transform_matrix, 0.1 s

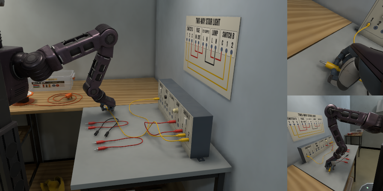R 371 -346 811, 32 20 -93, 54 -84 0, 2, tips 15 28 90, 16 48 91, 6 37 57, -8 34 51, -17 33 47. Base. Camera -782 -731 1309, 93 15 -32, 16 -99 0
matrix: 0.780 0.541 0.315 0.371 0.504 -0.841 0.198 -0.346 0.372 0.005 -0.928 0.811; gripper: 0.002; thumb: 0.015 0.028 0.090; index: 0.016 0.048 0.091; middle: 0.006 0.037 0.057; ring: -0.008 0.034 0.051; little: -0.017 0.033 0.047
base: 0.000 0.000 0.000

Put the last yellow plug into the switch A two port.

matrix: 0.779 0.542 0.315 0.371 0.504 -0.841 0.197 -0.345 0.371 0.005 -0.928 0.828; gripper: 0.000; thumb: 0.016 0.043 0.081; index: 0.018 0.033 0.082; middle: 0.006 0.037 0.055; ring: -0.008 0.034 0.049; little: -0.017 0.033 0.045
